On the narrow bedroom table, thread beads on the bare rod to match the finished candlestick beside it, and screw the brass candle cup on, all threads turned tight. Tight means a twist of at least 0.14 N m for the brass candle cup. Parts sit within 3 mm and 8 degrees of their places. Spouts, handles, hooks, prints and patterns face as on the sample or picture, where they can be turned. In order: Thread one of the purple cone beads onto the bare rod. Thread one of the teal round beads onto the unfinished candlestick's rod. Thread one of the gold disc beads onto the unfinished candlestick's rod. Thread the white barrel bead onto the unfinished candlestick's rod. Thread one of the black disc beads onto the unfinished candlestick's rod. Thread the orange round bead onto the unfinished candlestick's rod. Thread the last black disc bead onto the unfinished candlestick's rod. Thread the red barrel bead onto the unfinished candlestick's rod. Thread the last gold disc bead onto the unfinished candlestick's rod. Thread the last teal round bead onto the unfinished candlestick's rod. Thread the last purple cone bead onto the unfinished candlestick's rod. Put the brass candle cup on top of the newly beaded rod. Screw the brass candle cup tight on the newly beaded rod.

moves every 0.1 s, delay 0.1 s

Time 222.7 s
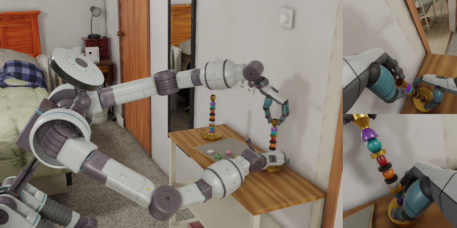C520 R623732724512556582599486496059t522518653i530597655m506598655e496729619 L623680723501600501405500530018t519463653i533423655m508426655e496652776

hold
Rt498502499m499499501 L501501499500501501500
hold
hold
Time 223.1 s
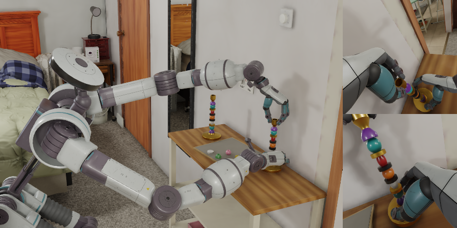C520 R624732724512556582599486496058t522519653i530597655m506598655e496729619 L623680723500600501405500532018t519463653i533423655m508426655e497652775

hold
Lt500489497i499507498m500505498
Rt498501500 Lt500501500i500501500m500501500
Li500499500m500499500
Rm498500500
Lt499500500i500499500m500499500
L501502500i500499500m500499500
Rt498501501 Lt500504500i500495500m500495500
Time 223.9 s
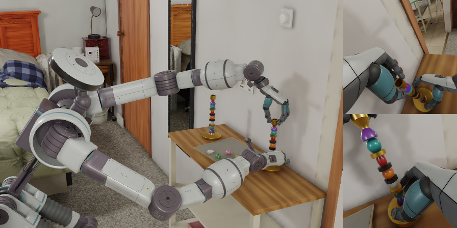C520 R623732724511556582599486496058t521519653i530597655m506598654e496729619 L623680723500600501405500533024t519466653i533421655m508423655e497652775

Lt502508500i500492500m501488499
Lt502506500m501487499
Rt498500500 Lt502502500m501494500
Rt498499500 Lt501498500m501500500
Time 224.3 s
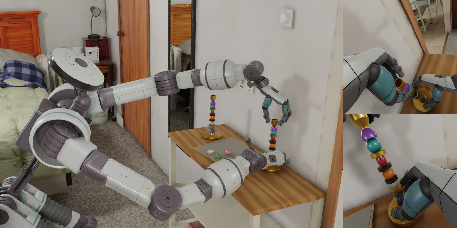C520 R623732724511556582599486496058t521520654i530597655m506598654e496729619 L622680723500600501405500532038t521471653i534413655m509412654e497652775

Rm499499501
hold
Rt498499499 Lm500501500
Rt498498499
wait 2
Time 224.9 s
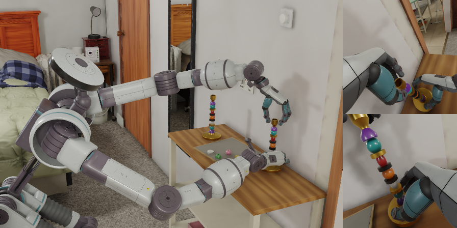C520 R623732724512556582599486496058t521519653i530597655m506597655e496729619 L622680723500600501405500532037t521470653i534413655m509413654e497652775

Li500502500
R501510502 Lt501495499i500504499m500502499
Lt500499500i500502500m500501500
Rm499500500 Lt500498500i500502500
L502502501500496500500t501493499i500504499m500503499
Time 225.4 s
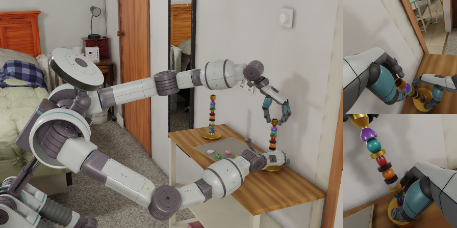C520 R624732724512556582599486496059t522518653i530597655m506597654e496729619 L622680723500600501405500532033t521468653i533416655m509414654e497652775

L502502501500490500500t500501500i500500499m500499500e497493503
L501501500500485500500t500502500i500498500m500501500
R500510501 L501501500500483500500t500503501m500500501
L501502500500483500500
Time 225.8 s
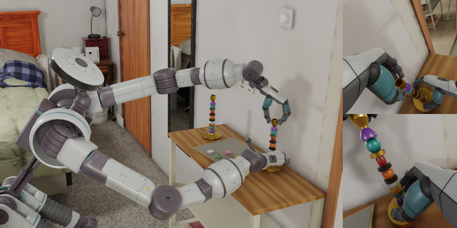C520 R624732724511556582599486496059t522518653i530597655m506598654e497729619 L622680723500600500401500514032t521468653i534416654m509415654e496649776

Rt498499501m498500501 L502502500500483500500
L502501500500483500500
L502502500500483500500
L501502501500483500500
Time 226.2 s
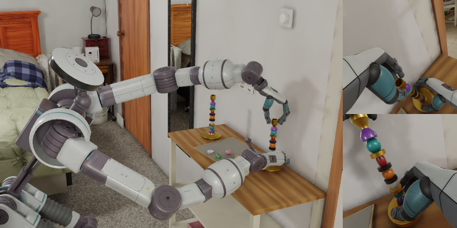C520 R623732724511556582599486496058t522519654i530597655m506598654e496729619 L622680723500600500401500490033t521469653i533416654m509416654e496647773

Rt497498500 L501502501500483500500e501491487
Re500502501 L502501500501487500500
L502501500501493500500
R501510502
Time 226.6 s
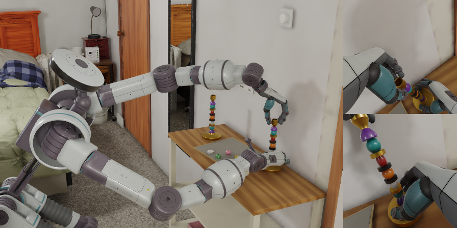C520 R624732724511556582599486496058t522519654i530597655m506597654e497729619 L623679723501600500404501472033t521469653i533416654m509416654e496644769

Rt497498499
hold
Rm499500501 Lt500495500i500503500m500504500
L501502500t500494500i500504500m500505500
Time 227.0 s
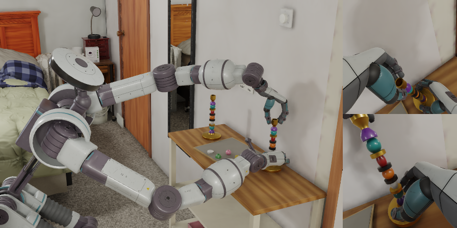C520 R624732724511556582599486496059t522518653i530597655m506597654e497729619 L622680723501600500404501471031t522468653i533416654m509417654e496644769

L501502501t500494500i500504500m500505500
L501502501500500501500t500499500i500504500m500505500
L502502501t500501500i500504500m500505500
Lt500498500i500501500m500501500
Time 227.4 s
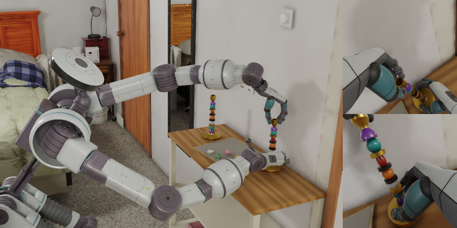C520 R624732724512556582599486496059t522518653i530597655m506597654e497729619 L622680723500600500404500471023t522465654i534420655m509422655e496644769

Lt500488497i499503499m499503498
Rm498501501 Lt501479494i499507498m499507497
Rt497499500 Lt502474491i498511496m499511495
L502502501500503500500
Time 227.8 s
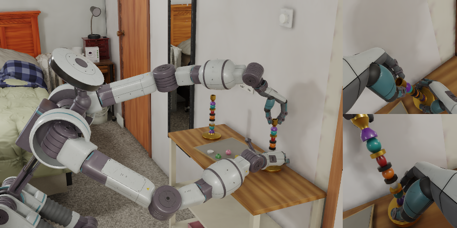C520 R624732724512556582599486496059t522518653i530597655m506597654e497729619 L622680723500600500404500471019t522462653i534421654m509423654e496644769

L502501501500509500500i498512496
L502501501500514500500
L502501501500515500500
L502501500499515500500t500476492
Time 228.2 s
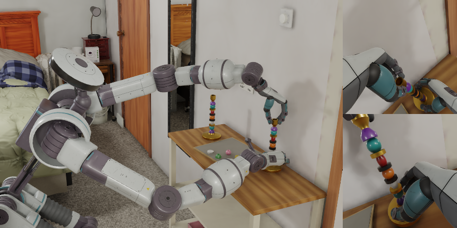C520 R624732724512556582599486496059t522518653i530597655m506598655e497729619 L622680724500600501401500487019t524461653i533420654m508424654e496645773

L502501499499515500500
L502501499499516500500
L502501499500516500500t497476492i499514496m500508497
L502501499500516501500
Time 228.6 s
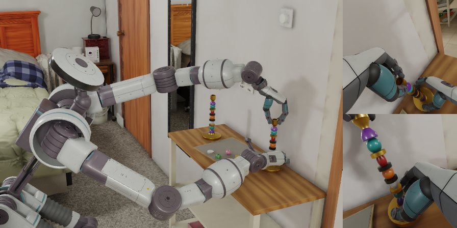C520 R624732724512556582599486495059t522518653i530597655m506598654e497729619 L622680724501600500400501508018t527461653i533420654m508426653e496648776

L501501498500516501500t494477492
L501501498499513500500
L501501498499507500500t491477492
hold
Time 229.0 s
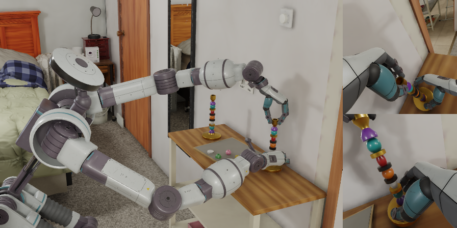C520 R624732724512556582599486495059t522518653i530597655m506598654e496729619 L623680724501600500403500524017t528460653i534419655m508426653e496651777

Lt490477492m501506497
hold
Lt488478492
L500502497
Rt497499501m499499501 L501501500500500500500
hold
